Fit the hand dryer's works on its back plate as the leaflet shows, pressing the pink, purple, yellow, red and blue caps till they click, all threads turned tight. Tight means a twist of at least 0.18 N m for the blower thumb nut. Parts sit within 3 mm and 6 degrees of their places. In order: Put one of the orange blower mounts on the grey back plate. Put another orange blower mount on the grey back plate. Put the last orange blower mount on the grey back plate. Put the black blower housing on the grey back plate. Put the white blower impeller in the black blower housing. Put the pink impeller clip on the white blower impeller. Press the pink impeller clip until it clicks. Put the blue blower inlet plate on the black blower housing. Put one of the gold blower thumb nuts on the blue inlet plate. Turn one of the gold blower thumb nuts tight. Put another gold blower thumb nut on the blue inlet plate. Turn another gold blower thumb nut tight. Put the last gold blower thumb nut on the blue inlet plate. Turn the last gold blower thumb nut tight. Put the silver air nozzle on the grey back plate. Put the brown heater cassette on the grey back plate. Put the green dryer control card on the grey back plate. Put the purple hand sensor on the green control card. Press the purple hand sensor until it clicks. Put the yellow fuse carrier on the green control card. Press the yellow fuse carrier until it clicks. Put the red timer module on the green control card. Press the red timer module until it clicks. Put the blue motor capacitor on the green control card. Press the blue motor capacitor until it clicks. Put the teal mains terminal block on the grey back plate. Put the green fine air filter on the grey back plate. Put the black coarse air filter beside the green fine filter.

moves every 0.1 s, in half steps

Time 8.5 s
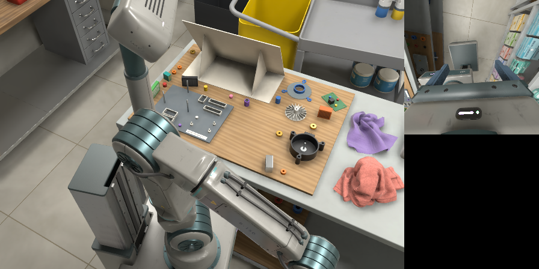C550 R541723311500600499474499403110e471636356

B501500468
B501500478
R500500502 B500500487
B498500496
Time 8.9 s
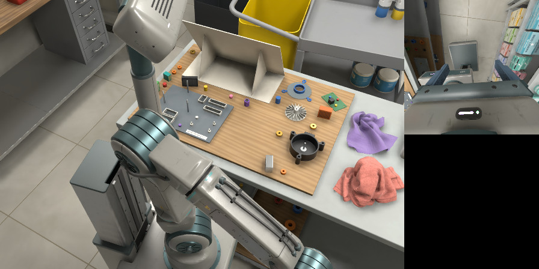C550 R538723307500600499468499405110e470636356

B492500500
B481500501
B469500501
R496498502 B459500501
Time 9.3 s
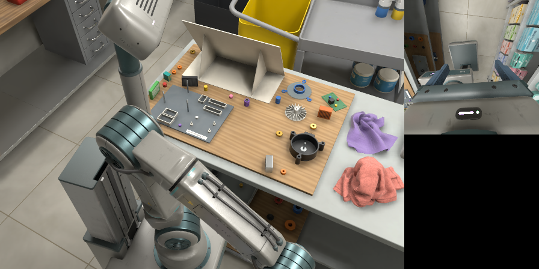C550 R531723310500600499468499405110e463636359

B450500501
B442500501
B437500500
B435500500
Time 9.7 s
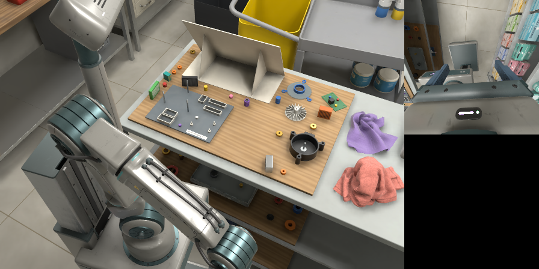C550 R504723319500600499468499405110e440636366

B436500500
B438500500
B442500500
B448500500
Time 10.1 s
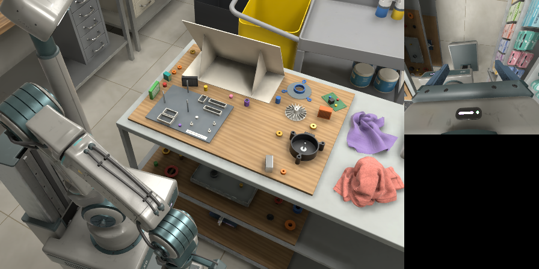C550 R479723327500600499468499405110e414636375

B457500500
B467500500
B478500500
B490500500
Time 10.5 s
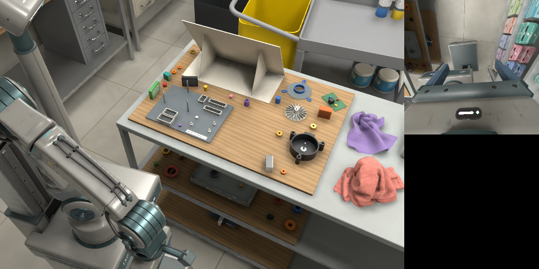C550 R467723331500600499468499405110e399636380

B499500503
B501500510
B501500521
B500500531
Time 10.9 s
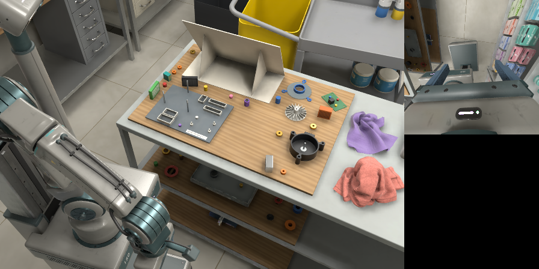C550 R469723334500600499472499404110e400636380

R502500500 B500500539
B500500546
B500500553
B500500560
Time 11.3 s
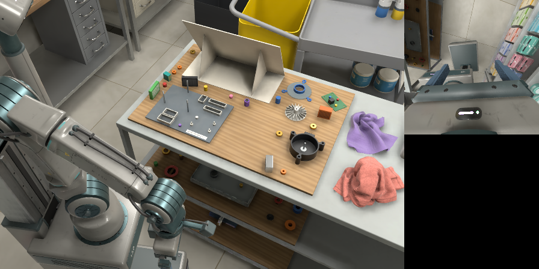C550 R477723345500600499487499401110e401636380

R500500502 B500500565
B500500571
B500500575
B500500579
